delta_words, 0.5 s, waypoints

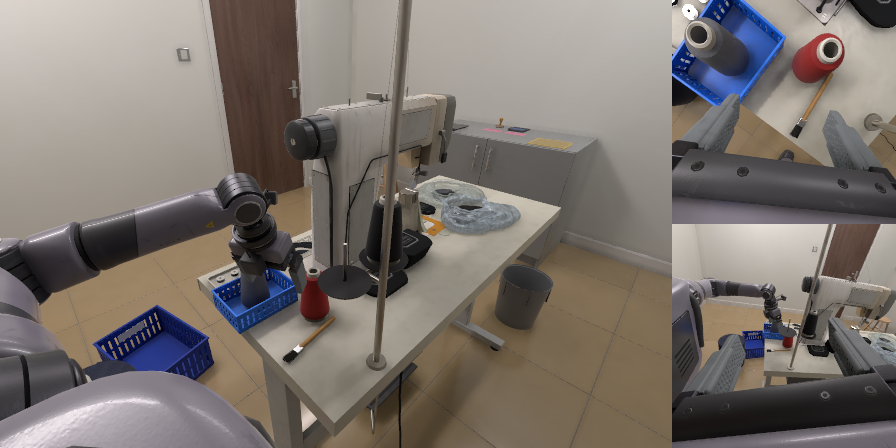R 248 66 36, -61 7 79, 73 -35 59, 94. L -115 380 507, 10 93 34, 95 1 -31, 94. Camera 528, 0 46 89, 100 0 0

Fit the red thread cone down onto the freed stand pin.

L right 34 up 1 away 35 tipaway 1 ccw 2
